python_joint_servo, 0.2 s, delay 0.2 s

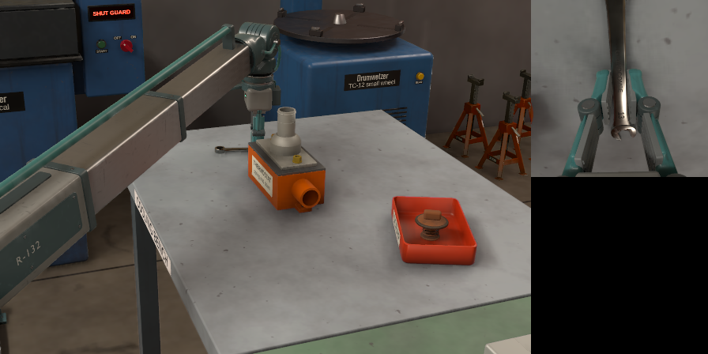R joints -46 97 252 252 0 -97 58, 716 688 17, 0 0 -100, 21 98 0, 13. Torso joints 617. Base. Camera 197 -816 635, 31 86 -40, 94 -33 2
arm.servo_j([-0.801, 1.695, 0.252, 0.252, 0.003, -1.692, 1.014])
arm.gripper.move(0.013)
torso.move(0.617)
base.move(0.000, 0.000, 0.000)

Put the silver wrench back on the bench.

arm.servo_j([-0.801, 1.694, 0.252, 0.252, 0.001, -1.693, 1.014])
arm.gripper.move(0.054)
